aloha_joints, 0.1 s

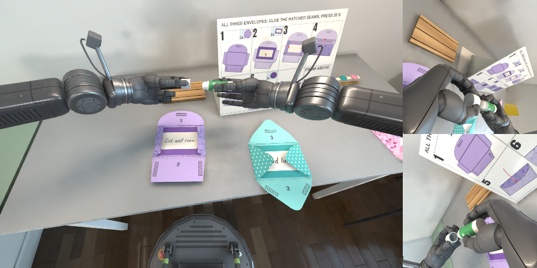R joints 97 60 -99 123 64 -14 146, 487 -45 192, 3 100 3, 77 -1 -64, 16, tips 12 37 124, 24 67 125, 4 68 124, -16 136 106, -36 119 90. L joints 102 58 -104 120 79 -12 132, 495 46 193, 0 -100 0, -77 0 64, 17, tips 16 -29 124, 23 -59 125, 7 -62 124, -10 -43 56, -22 -42 51. Torso joints 186. Base. Head 0 49. Camera 148 0 494, 53 0 -85, 0 -100 0
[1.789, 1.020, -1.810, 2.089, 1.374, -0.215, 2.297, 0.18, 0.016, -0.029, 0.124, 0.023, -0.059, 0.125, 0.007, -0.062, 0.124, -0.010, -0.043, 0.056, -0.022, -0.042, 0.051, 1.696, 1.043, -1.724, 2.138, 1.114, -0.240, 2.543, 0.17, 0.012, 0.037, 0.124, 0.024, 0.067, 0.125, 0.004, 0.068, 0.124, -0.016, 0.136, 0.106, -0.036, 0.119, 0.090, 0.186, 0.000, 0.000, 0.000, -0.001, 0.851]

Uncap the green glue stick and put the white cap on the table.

[1.846, 1.025, -1.872, 2.100, 1.414, -0.217, 2.260, 0.02, 0.017, -0.042, 0.121, 0.022, -0.052, 0.123, 0.007, -0.056, 0.122, -0.010, -0.043, 0.055, -0.021, -0.042, 0.051, 1.797, 1.069, -1.850, 2.129, 1.273, -0.171, 2.381, 0.01, 0.015, 0.058, 0.116, 0.022, 0.057, 0.121, 0.005, 0.057, 0.120, -0.016, 0.136, 0.106, -0.036, 0.119, 0.090, 0.187, 0.000, 0.000, 0.000, -0.001, 0.850]
